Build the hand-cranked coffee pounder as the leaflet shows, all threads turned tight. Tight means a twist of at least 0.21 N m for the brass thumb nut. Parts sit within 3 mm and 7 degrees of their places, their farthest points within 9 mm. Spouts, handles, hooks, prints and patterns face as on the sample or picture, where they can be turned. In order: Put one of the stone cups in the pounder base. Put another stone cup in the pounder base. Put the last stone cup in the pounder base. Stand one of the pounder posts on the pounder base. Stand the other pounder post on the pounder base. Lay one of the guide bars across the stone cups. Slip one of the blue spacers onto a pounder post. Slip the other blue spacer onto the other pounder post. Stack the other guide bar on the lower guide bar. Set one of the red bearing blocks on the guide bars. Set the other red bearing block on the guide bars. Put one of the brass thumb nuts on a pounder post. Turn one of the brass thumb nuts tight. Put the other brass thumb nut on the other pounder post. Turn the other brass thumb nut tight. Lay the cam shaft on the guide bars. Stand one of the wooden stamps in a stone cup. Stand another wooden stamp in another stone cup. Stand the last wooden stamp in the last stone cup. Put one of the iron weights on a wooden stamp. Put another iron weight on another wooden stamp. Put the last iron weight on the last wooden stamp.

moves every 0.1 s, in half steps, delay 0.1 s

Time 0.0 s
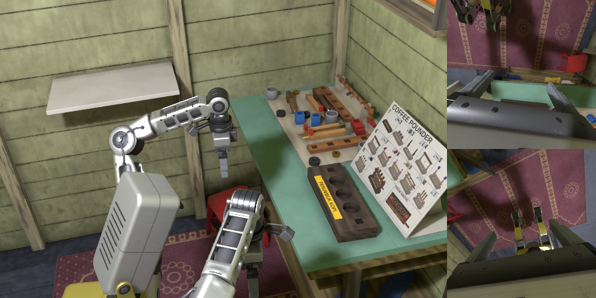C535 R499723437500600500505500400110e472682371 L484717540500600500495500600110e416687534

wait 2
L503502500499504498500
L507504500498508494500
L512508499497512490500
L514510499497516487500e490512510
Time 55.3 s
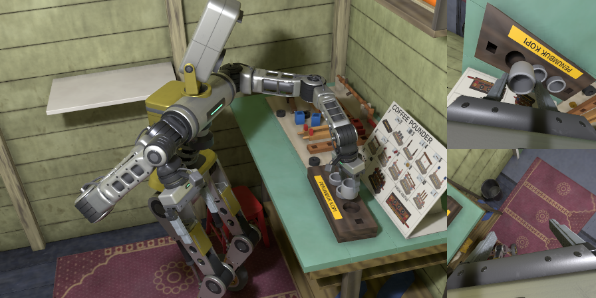C535 R471705461536591479450500413110e400704488 L587762558515599508458500591054e564703624

L505532491
L503526500
L501516502
hold
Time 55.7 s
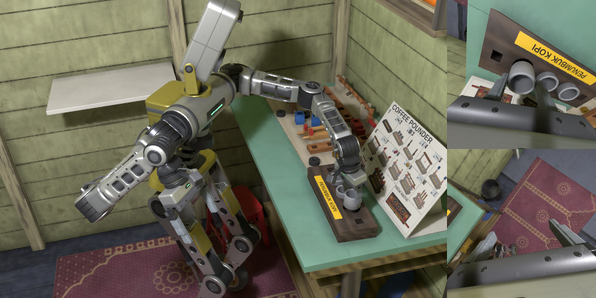C535 R471705461536591479451500413110e400704488 L588769554516598507461500592054e562707620

hold
L500500500
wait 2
L500502500
L498506501
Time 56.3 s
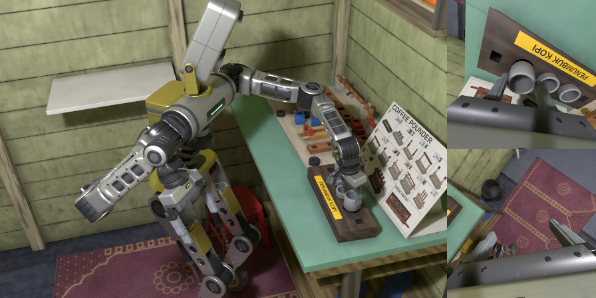C535 R471705461536591479450500413110e400704488 L588770554516598507461500592054e562707620

L498510501
L500514500
L500518500
L500518500
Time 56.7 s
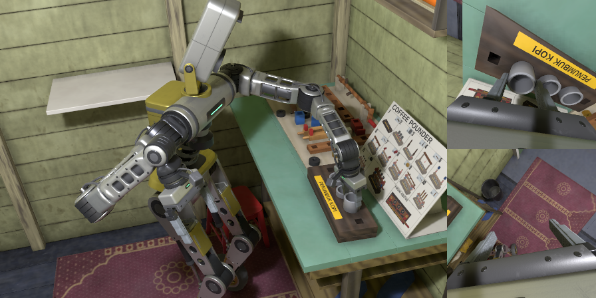C535 R471705461536591479450500413110e400704488 L588773554516598507461500592054e562708619

L500518500
L500518500
L500516500
L500514500
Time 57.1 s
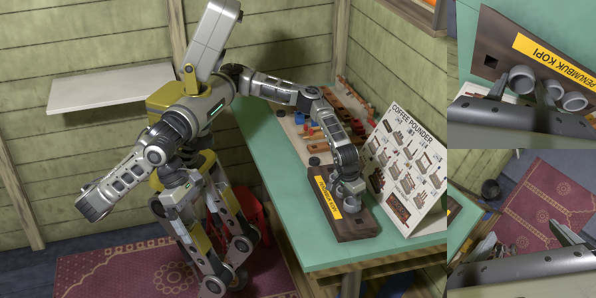C535 R471705461536591479450500413110e400704488 L588777554516598507461500592054e561711619

L500512500
L500508500
hold
hold
L500500500
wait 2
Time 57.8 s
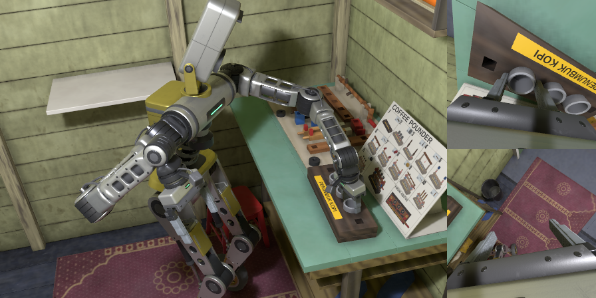C535 R471705461536591479450500413110e400704488 L588779554517598506461500592054e561712619

hold
L500500500500500500510
hold
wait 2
L500496500
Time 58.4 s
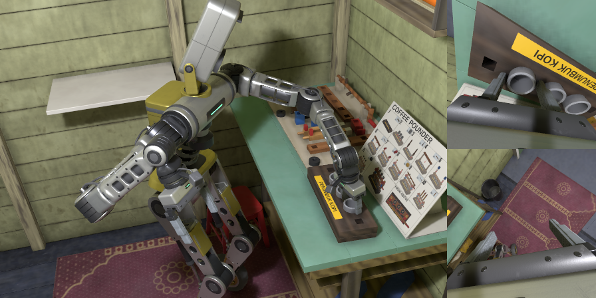C535 R471705461536591479450500413110e400704488 L588779554517598507461500592064e561712619

L500488500
L500476507500498500500
L500464523502496499500
L503460546503490498500
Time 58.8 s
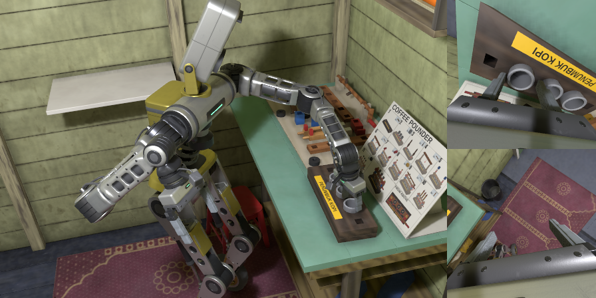C535 R471705461536591479450500413110e400704488 L588775555517598507460500592064e561710620

L505468575506484498500
L507480601508480497466
L508492618509478495500
L509496627510476497500
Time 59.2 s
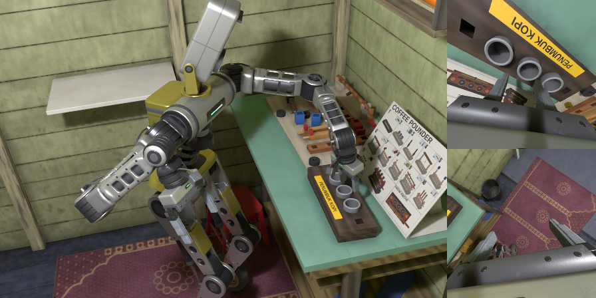C535 R471705461537591479451500413110e400704488 L590769573518597513449498586037e566706633

L508498628510474497500
L508498628511474494500
L508498628511474494500
L508496628510474497500
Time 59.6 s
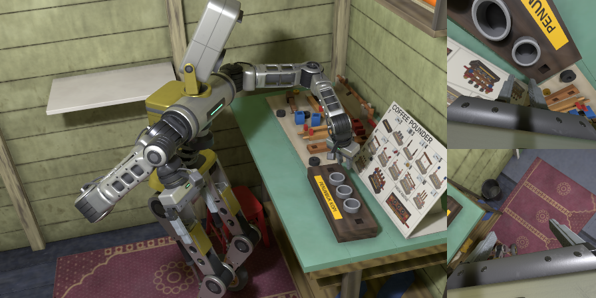C535 R471705461537591479451500413110e400704488 L591769602519595524433494574030e567704655

L508496628510476497500
L508498628509476495500
L508498628511474494500
L508496628512474496500
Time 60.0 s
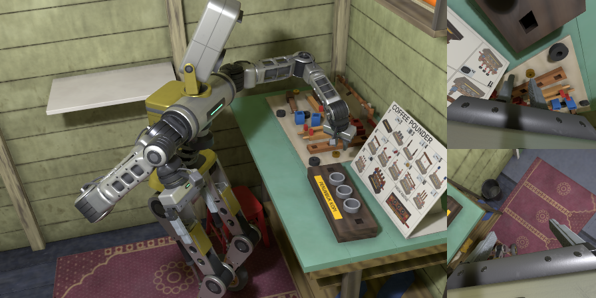C535 R471705461537591479451500413110e400704488 L593768630516593533420492560030e562703676

L507496626510474497500
L507496626509476495500
L507498626511476494500
L507498626511474494500
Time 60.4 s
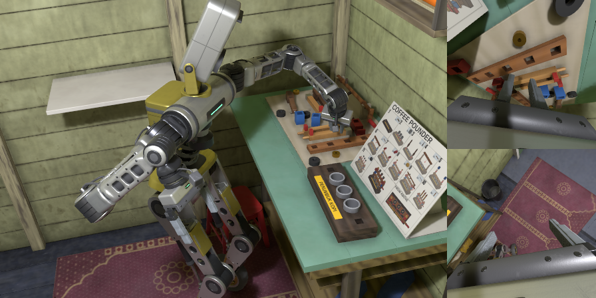C535 R471705461537591479451500413110e400704488 L595767658512589543410492543030e553702693

L505496628509474495500
L507494626509476495500
L507496626511476494500
L507496626511474494500
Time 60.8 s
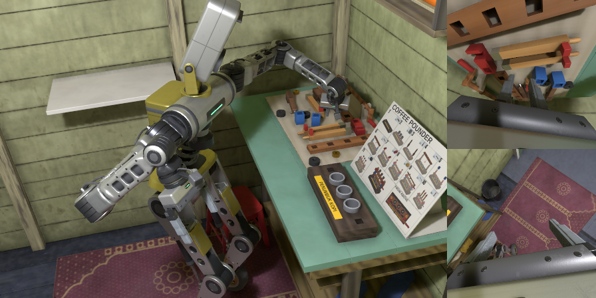C535 R471705461537591479451500413110e400704488 L596766687506586551403493524030e542701704

L507496626511474494500
L505496625511476494500
L505496625509476495500
L507496624509476495500
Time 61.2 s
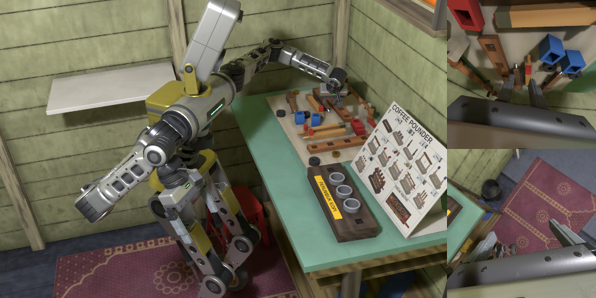C535 R471705461537591479451500413110e400704488 L598766715498581558400495504030e536700709

L505498618509476495500
L504504603509480495500
L504514578506484495500
L503524550505490496500
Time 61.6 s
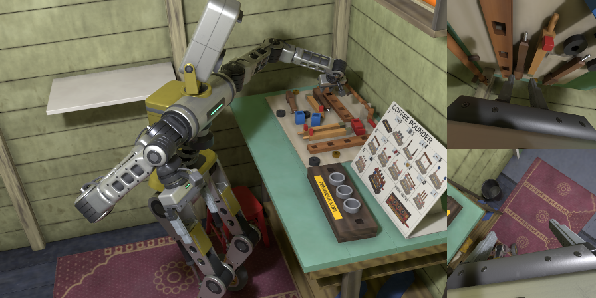C535 R471705461537591479451500413110e400704488 L599766737491578562401498488030e535700710

L503530523
L502530506
L502524499500500500500
L502516499
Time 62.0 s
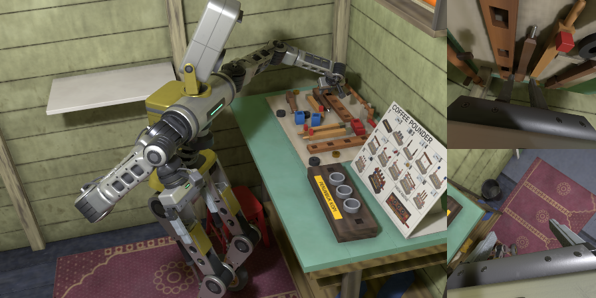C535 R471705461537591479450500413110e400704488 L599772744490577563401500483030e538702707

L500506500
hold
hold
L500500497493500498500
L501502492485500497500
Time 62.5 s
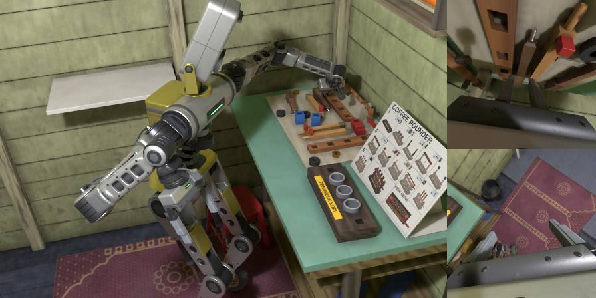C535 R471705461536591479450500413110e400704488 L599773744489577563401500483030e539703707

L503502488471498495500
L503502485460498493500
L504502479453500491500
L503502478449498489500
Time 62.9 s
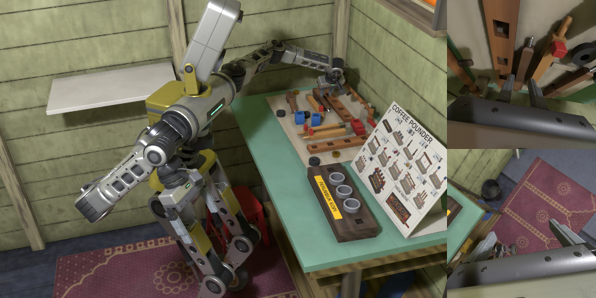C535 R471705461536591479450500413110e400704488 L600774742492589545402500482030e537701709

L504502476450498491500
L504502479454500493500
L505502484464500492500
L503500488475498494500
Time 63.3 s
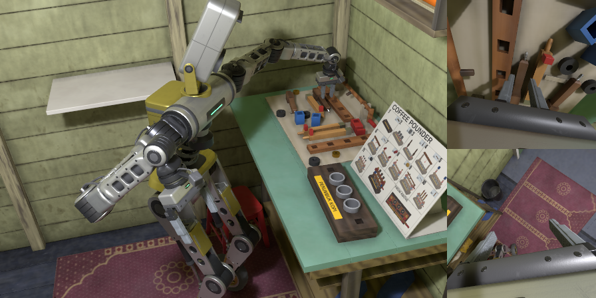C535 R471705461536591479450500413110e400704488 L601774737498600510402500482030e536701709

L500502493486500498500
L499504498
L500504500
L500502500
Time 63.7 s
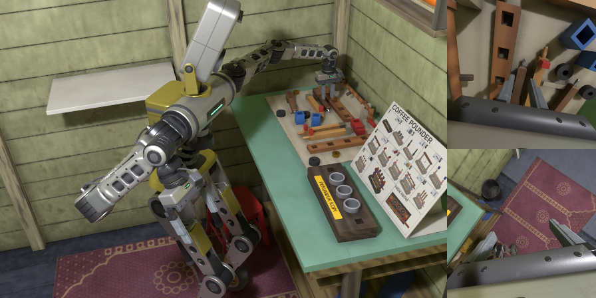C535 R471705461536591479450500413110e400704488 L601775735501600497402500481030e537702709

hold
hold
hold
L499500508508500501500
L498500517518500504500
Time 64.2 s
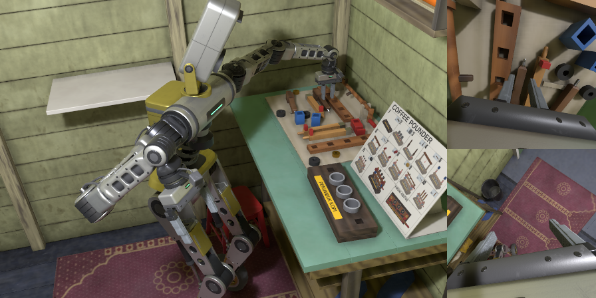C535 R471705461536591479450500413110e400704488 L601775735501600498402500481030e537702708

L494500525529500505500
L493500533539500508500
L492496539545500509500
L493496540546500507500
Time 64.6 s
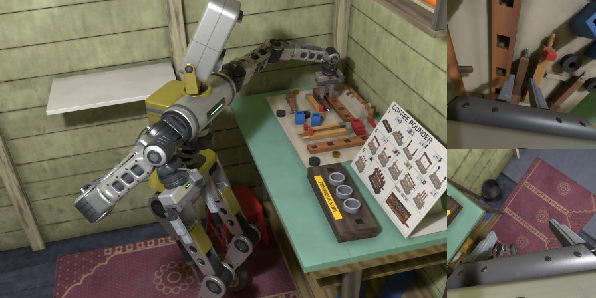C535 R471705461536591479450500413110e400704488 L600775741496598519402500481030e536701709

L493496540546500507500
L492496539546502510500
L492494536546502510500
L492496536542500508500
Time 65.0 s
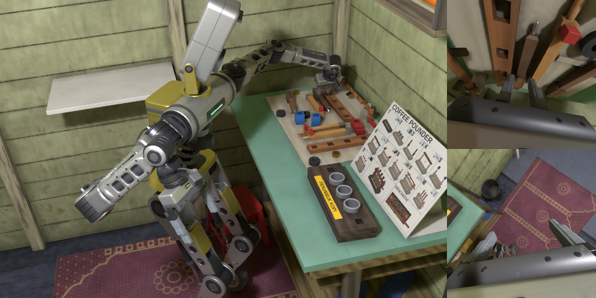C535 R471705461536591479450500413110e400704488 L598774750491585551402500482030e537702708

L494508528532500506500
L495522519524500504500
L499536508
L500544503503500500500
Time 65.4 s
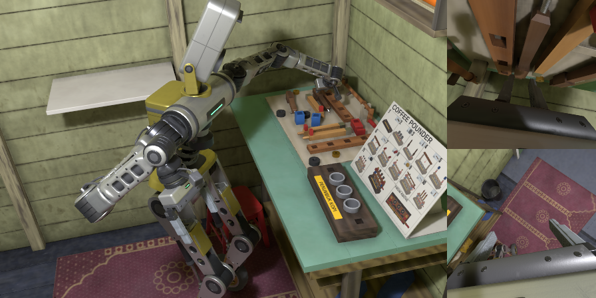C535 R471705461536591479450500413110e400704488 L597776756487569571402500482030e541705705

L500544500
L500540500
L500528500
L499516498500500500470
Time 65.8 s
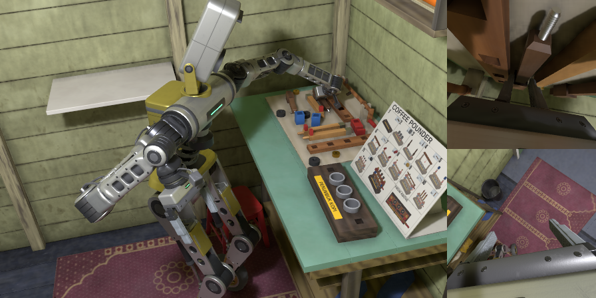C535 R471705461537591479450500413110e400704488 L597785756487568572402500482030e544710701

hold
L502502499
hold
hold
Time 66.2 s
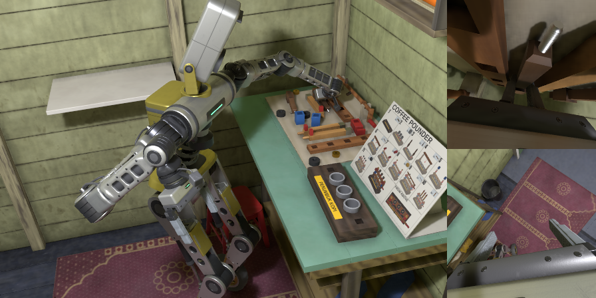C535 R471705461537591479450500413110e400704488 L597787756487568573402500482021e545712700

hold
L500488500
L499474498
L493456488494500499500
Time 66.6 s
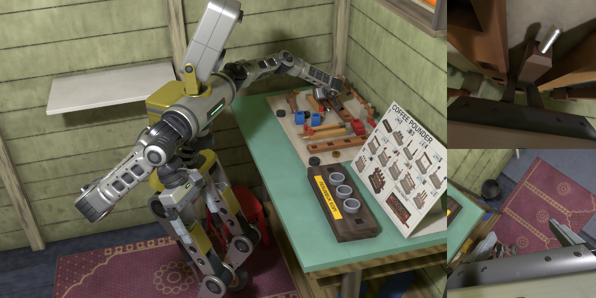C535 R471705461536591479450500413110e400704488 L597786756487568572402500482021e545711701

L484442472490500500500
L472434451483500498500
L463434432479500496500
L456434417474500495500
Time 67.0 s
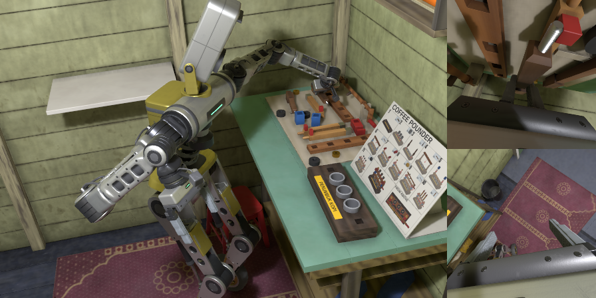C535 R471705461536591479450500413110e400704488 L592773748489575565401500483021e536702709

L452436408469500496500e425478537
L448436403468498497500e430492531
L450438402468498497500
L455446399466500496500
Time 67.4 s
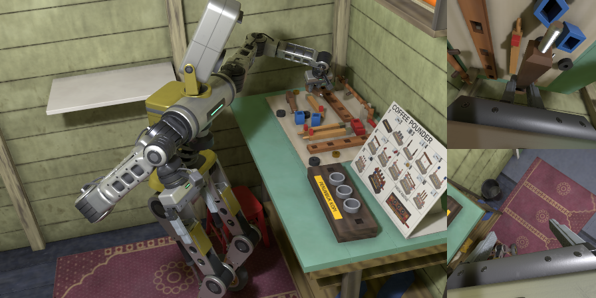C535 R471705461536591479450500413110e400704488 L582758727492588547401500483021e519697718

L460456392466500496500
L469472385464500495500
L478486376461500495500e488512504
L484494368458502495500e500516500
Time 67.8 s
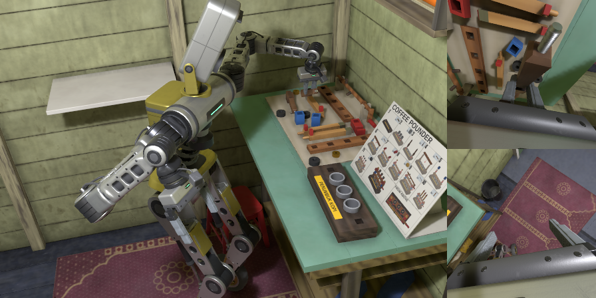C535 R471705461536591479450500413110e400704488 L574750704496597523401500483021e510696720

L487498366458502495500e506512501
L487500366458500495500e509508498
L489500365458500495500e510508497
L493500364456500496500
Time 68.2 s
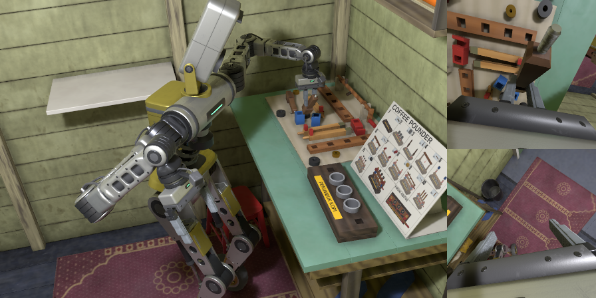C535 R471705461536591479450500413110e400704488 L570750675501600492401500484021e511699720

L499498364458500495500
L509496367458502495500
L519494367458502495500
L530494368460500493500
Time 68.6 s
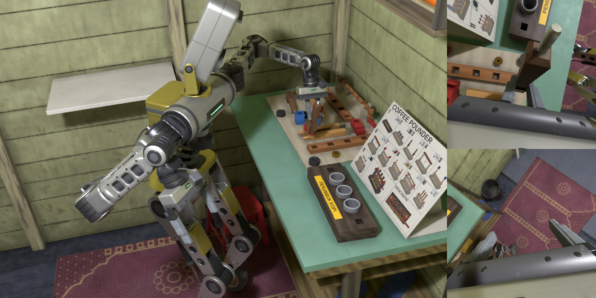C535 R471705461536591479450500413110e400704488 L571749646505593462401499486021e517699719

L534494370461500495500
L534496378462500494500
L532500387465498494500
L526508412472498496500
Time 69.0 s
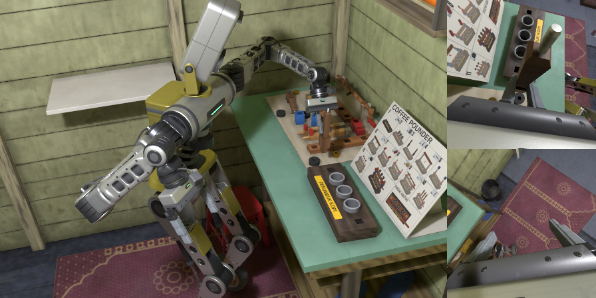C535 R471705461536591479450500413110e400704488 L577748619508578438401500486021e531699713

L518518438480500497500
L510528467
L503532488
L502526499497500500500
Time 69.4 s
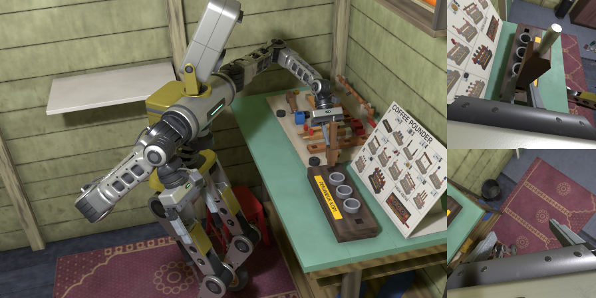C535 R471705461536591479450500413110e400704488 L580752608509571430401500486021e539700707

L501518502
hold
hold
hold
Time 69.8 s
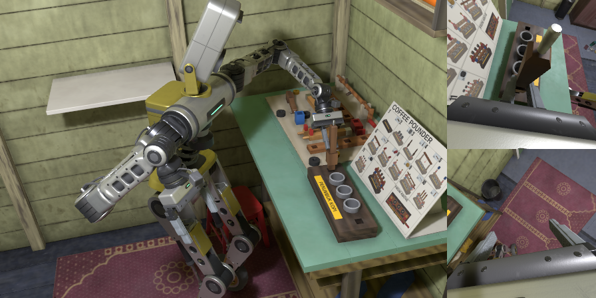C535 R471705461536591479450500413110e400704488 L581756607509570429401500486021e540701706

hold
L500500500503500500500
hold
L500502500503498500500
L501504502503498500500
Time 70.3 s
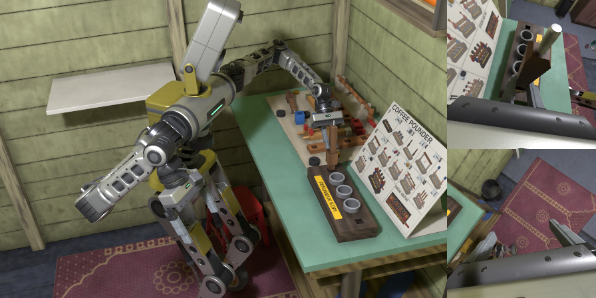C535 R471705461536591479450500413110e400704488 L581756607509571430401500486021e540701706

L501508502503500500500
L501510502
L500512500
L500512500
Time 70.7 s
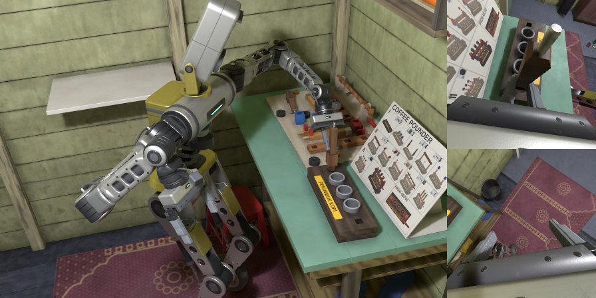C535 R471705461536591479450500413110e400704488 L581758608510572431401500486021e540701706

L500512500
L500514500
L500514500
hold
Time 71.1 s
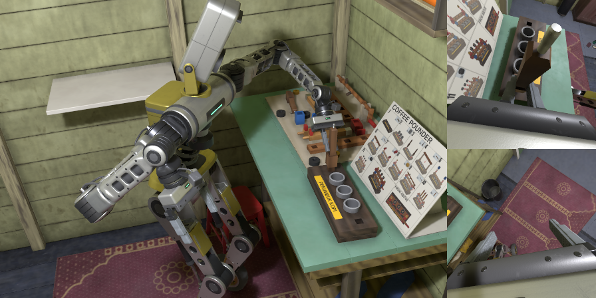C535 R471705461537591479451500413110e400704488 L581759608510572431401500486021e541701706

L500500500
hold
hold
hold
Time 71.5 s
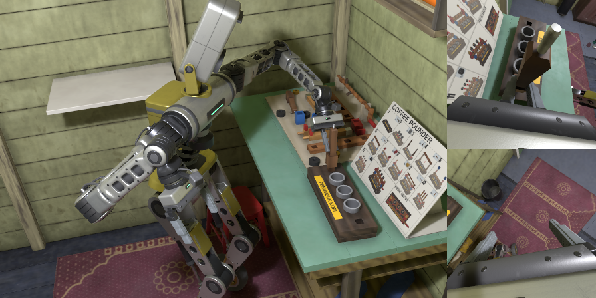C535 R471705461536591479450500413110e400704488 L581759608510572431401500486021e541701706

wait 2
L500496500
L500492500
L500484500
L500478500
L500480500
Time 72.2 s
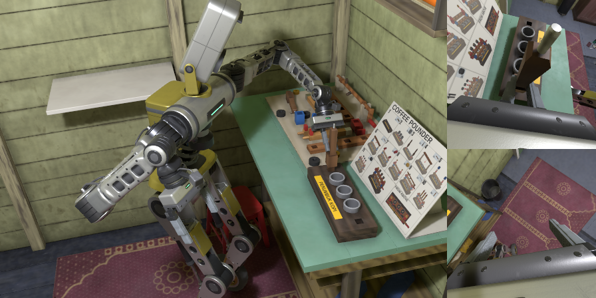C535 R471705461536591479450500413110e400704488 L581758608509572432401500486021e540701706

L500490500
L500496500
hold
hold
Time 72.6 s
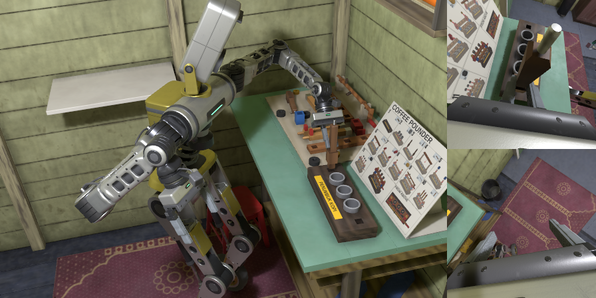C535 R471705461536591479450500413110e400704488 L581755608510572431401500486021e540701706

L500502500
L500504500
L498508501
L498510501498502501500
L500510500
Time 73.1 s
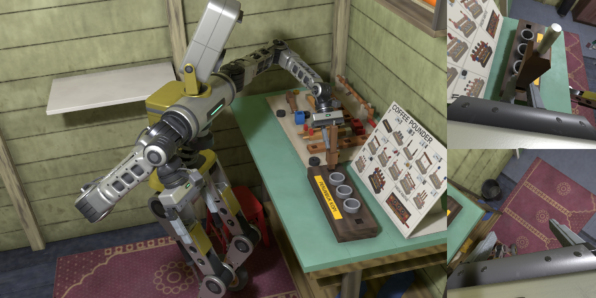C535 R471705461536591479450500413110e400704488 L581756608510572431401500486021e540701706

L500510500
L500510500
L500512500
L500512500
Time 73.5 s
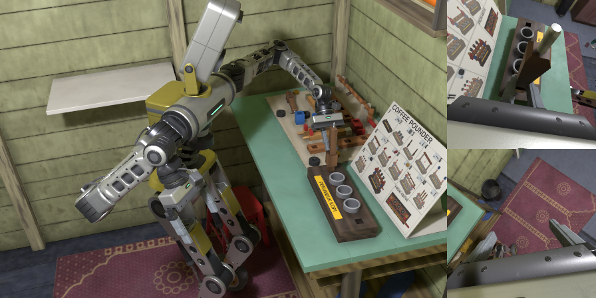C535 R471705461536591479450500413110e400704488 L581758608509572431401499487021e540701706

L500514500500500500500
L500514500
hold
L500500500
